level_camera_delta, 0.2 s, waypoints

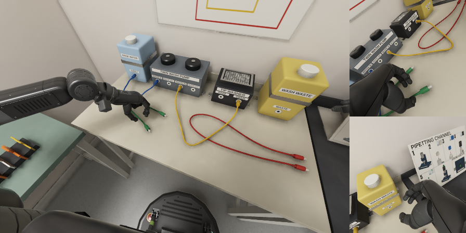R 441 270 224, -31 76 57, 93 13 34, 28, tips 15 25 125, 24 68 125, 6 69 125, -10 40 66, -22 39 59. L -151 418 318, 9 99 -10, -79 1 -61, 29, tips 15 -25 124, 23 -69 125, 6 -69 125, -10 -40 66, -22 -39 59. Base. Head 12 46. Camera 481, -2 80 60, 100 3 0

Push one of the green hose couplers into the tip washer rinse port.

R501499500500500499500t500500500i500500500m500500500r500500499l501500499 L505508498499504501501t500501500i501500500m500500499r500500500l500500500 B500500500
